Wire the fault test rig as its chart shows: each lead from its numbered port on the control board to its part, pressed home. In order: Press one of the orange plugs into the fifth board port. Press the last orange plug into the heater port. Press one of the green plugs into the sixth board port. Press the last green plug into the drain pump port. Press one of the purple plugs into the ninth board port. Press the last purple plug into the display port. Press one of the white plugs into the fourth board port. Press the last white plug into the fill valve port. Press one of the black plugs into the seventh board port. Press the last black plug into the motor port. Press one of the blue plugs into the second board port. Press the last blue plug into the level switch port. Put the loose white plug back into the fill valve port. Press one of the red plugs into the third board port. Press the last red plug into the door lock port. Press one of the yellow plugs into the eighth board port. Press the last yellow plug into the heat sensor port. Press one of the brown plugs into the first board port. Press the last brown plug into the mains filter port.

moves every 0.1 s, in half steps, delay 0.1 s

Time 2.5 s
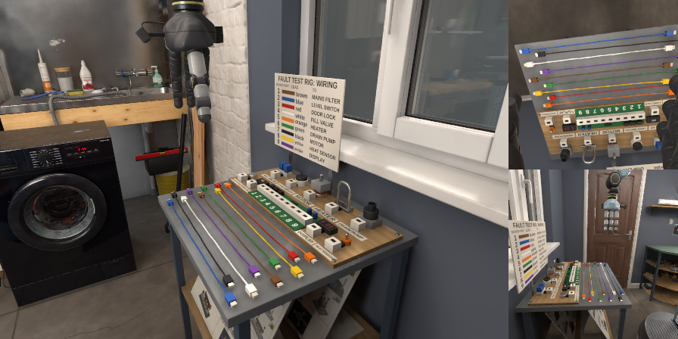C522 R464532417500600500470500596152t500408676i530590678m500590678r470590678e386386379

hold
Ri500503499r500503499
Ri500513494r500513494
Ri500521490r500521490
Ri500528482r500528482
Ri500521485r500521485
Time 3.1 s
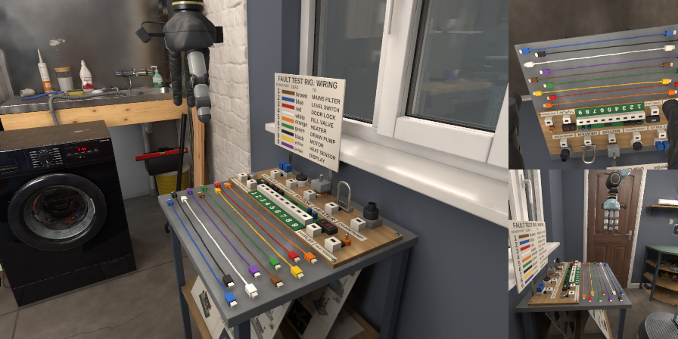C522 R464532417500600500470500596152t500408676i530611668m500590678r470611668e386386379

Ri500512490r500512490
hold
Ri500508494r500508494
Ri500507494r500507494
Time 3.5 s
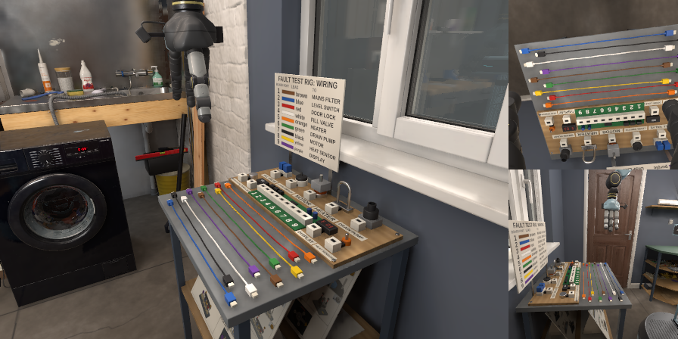C522 R464531417500600500470500596152t500407676i530618663m500590678r470618663e386386379

R491508500502496497500t500504500m500497500
R477520501505492491500t500507500m500493500
R459536500509486484500t500510500m500490500
R447548500510480478500t500511500m500489500
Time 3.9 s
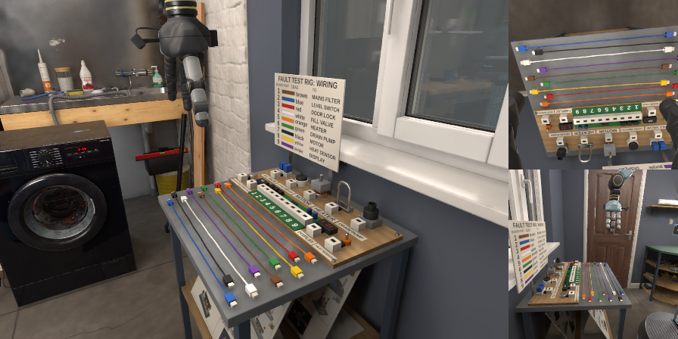C522 R460536418506600504465499594146t500414676i530625657m500583679r470625657e383385378

R441556499512478475500t500510499m500490499
R438558500515478474500t500508499m500496499
R436558499515476474500t500501500m500497500
R439556498514476476500t500499500m500499500
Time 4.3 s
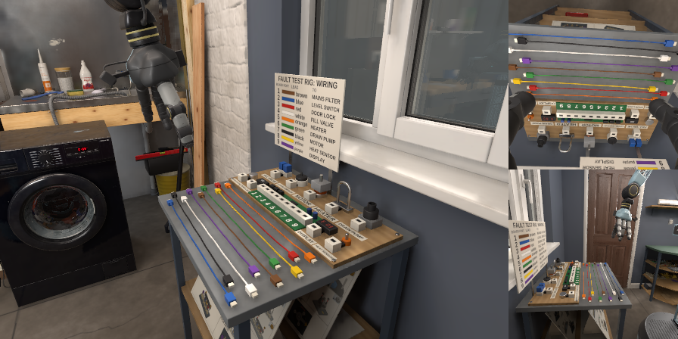C522 R448548418523596515450499587127t500424676i530625657m500575678r470625657e380383377

R447548500512480479500t500501500
R459536500510486483500t500499500m500498500
R473522499506492490500t500504501i500498501m500492501r500498501
Rt500501500i500499500m500499500r500499500
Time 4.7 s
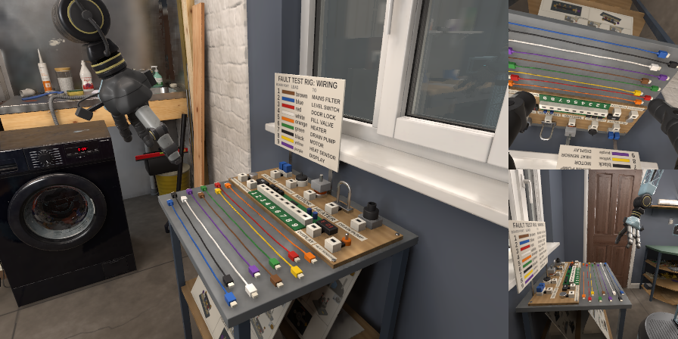C522 R439555418532591524441500580125t500423676i530624657m500572678r470624657e382384381

R498502499i500500499m500501500r500500499
Rt500501499
hold
Ri500501500r500501500 B500500497
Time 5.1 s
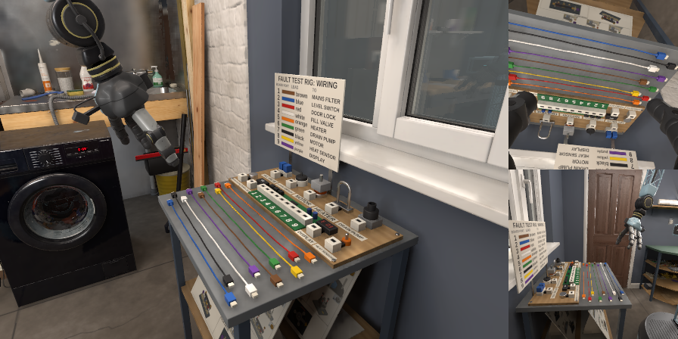C522 R439556418532591524440500580124t500425676i530624657m500572678r470624657e382384381

R500500500i500500501r500500501 B500500490
Ri500500501r500500501 B500500480
R501500498 B500500470
B500500461
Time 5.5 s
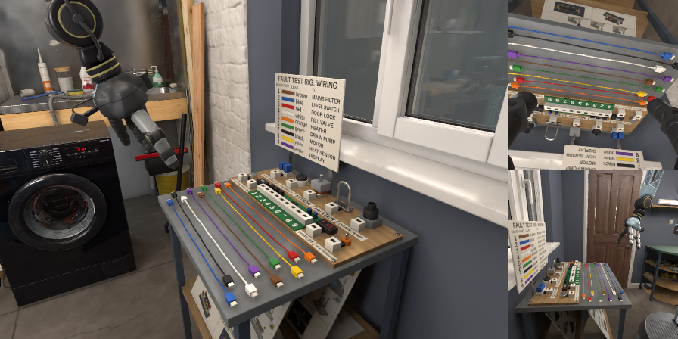C522 R441556411534591522445500583124t500425676i530625657m500572678r470625657e383384377

B500500452
B500500444
R501500498i500501499r500501499 B500500437
B500500432
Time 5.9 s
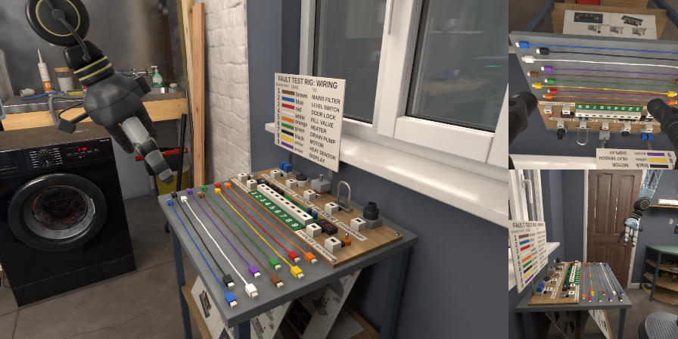C522 R445556390537591517458500591124t500425676i530624658m500572678r470624658e382384366

R499500497 B500500427
B500500424
Ri500502498 B500500422
Rr500502498 B500500421
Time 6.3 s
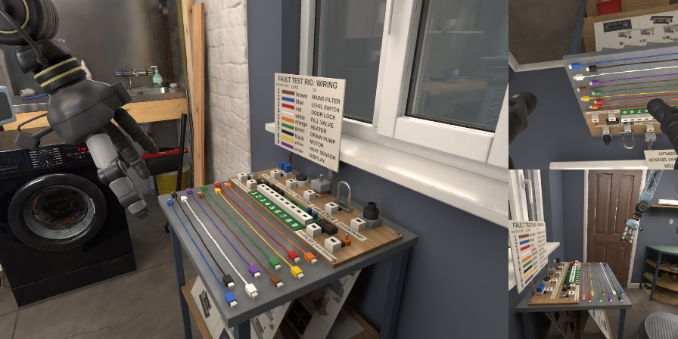C522 R445556360539591509479500598124t500425676i530623658m500572678r470623658e378384350

B500500422
B500500424
B500500427
B500500432
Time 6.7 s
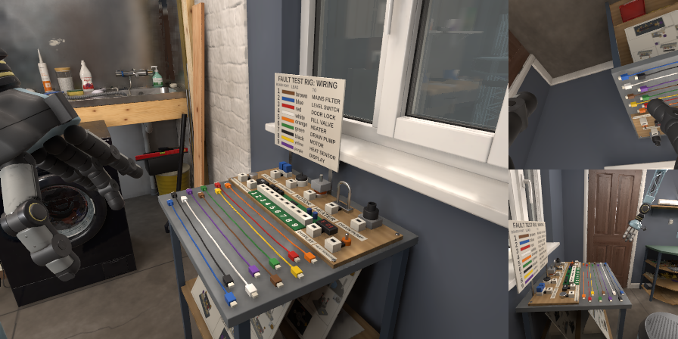C522 R439556330540591500501500600124t500425676i530623659m500572678r470623659e371384335

B500500438
B500500445
B500500453
B500500462
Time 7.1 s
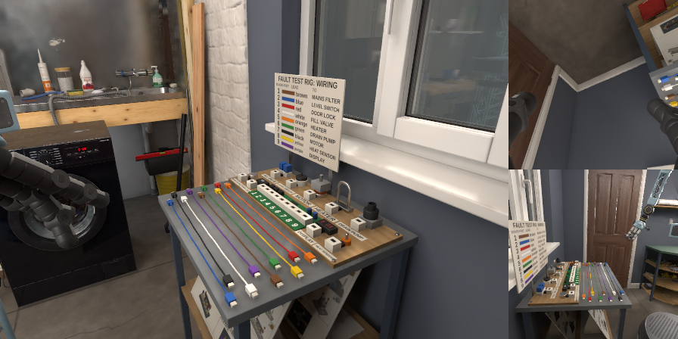C522 R430556310540591493518500598124t500425676i530623659m500572678r470623659e364384326

R501500502 B500500471
B500500480
hold
R503498501 B501500501
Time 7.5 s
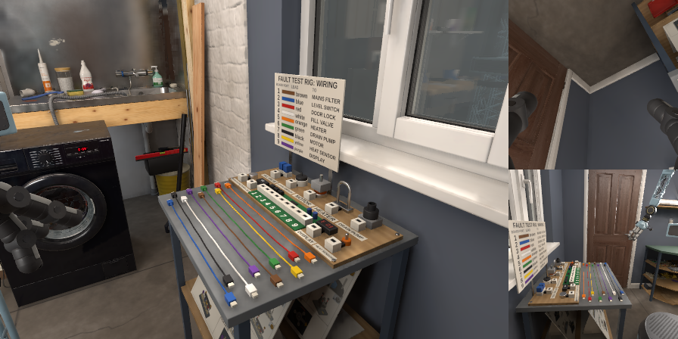C522 R425556303539591491524500597124t500425676i530623659m500572678r470623659e361384323

B502500511
B504500520
B506500530
R501500502 B507500538
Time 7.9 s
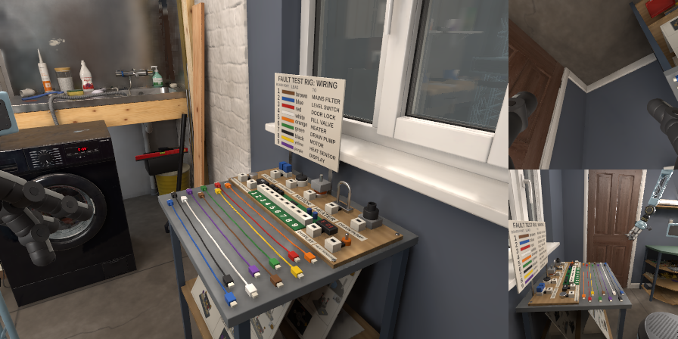C522 R430556308540591493519500598124t500425676i530623659m500572678r470623659e365384325

B509500546
B510501553
R501500502500498500500 B512501560
B513501565
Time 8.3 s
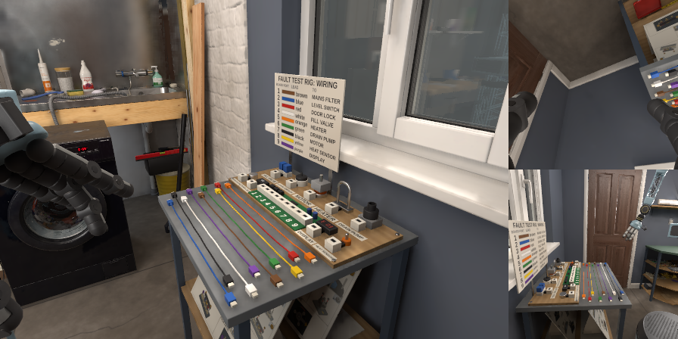C522 R443556325540591499503500600124t500425676i530623659m500572678r470623659e375384332

B514501570
B515501574
B515501577
B516501579
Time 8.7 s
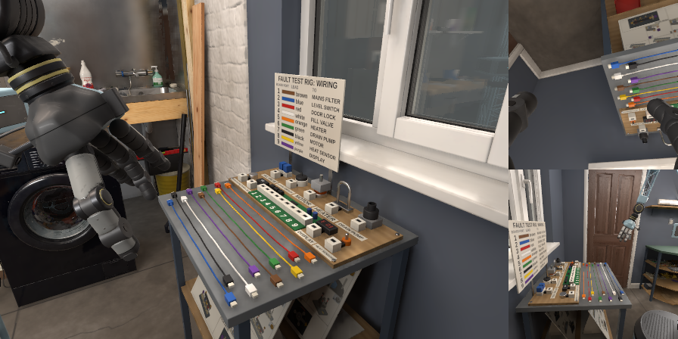C522 R456556352540591508482500598124t500425676i530623659m500572678r470623659e388384344

B516501580
B516501580
B515501579
B515501577
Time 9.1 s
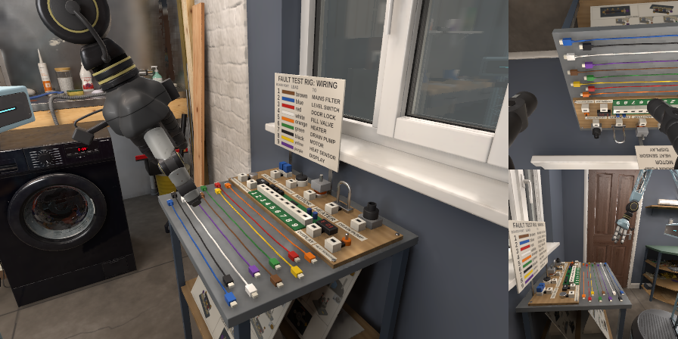C522 R463556383537591517460500591124t500425676i530623659m500572678r470623659e400384360

R500500500 B515501573
B514501568
B512501563
B511501557
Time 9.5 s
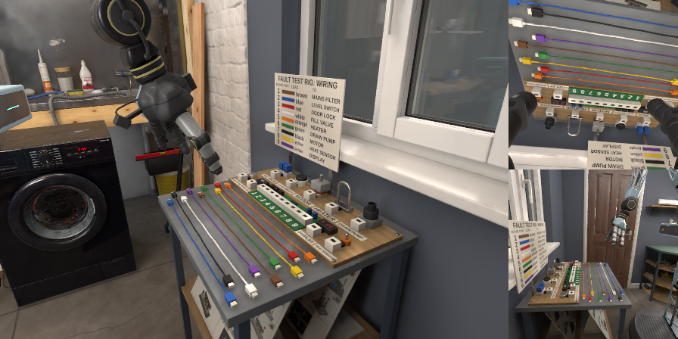C522 R463556412533592524442500581124t500425676i530623659m500572678r470623659e406384376

B510501550
R501500498 B509501542
B507501534
B505501525
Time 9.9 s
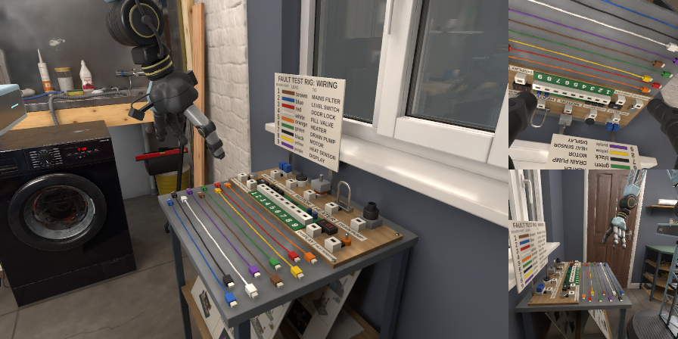C522 R461556429529591528432500573124t500425676i530623659m500572678r470623659e408384386

B503500516
R501500498
hold
R500500497
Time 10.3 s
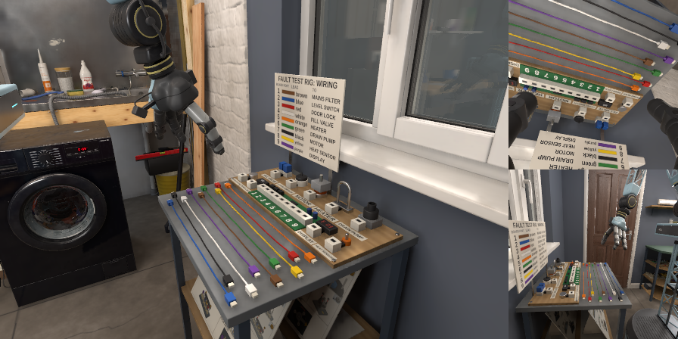C522 R460556433529591529430500571124t500425676i530623659m500572678r470623659e409384388

hold
hold
R502510517497492500500t500502500i500502498m500499500r500502498
R505522536494482501500t500505500m500496500
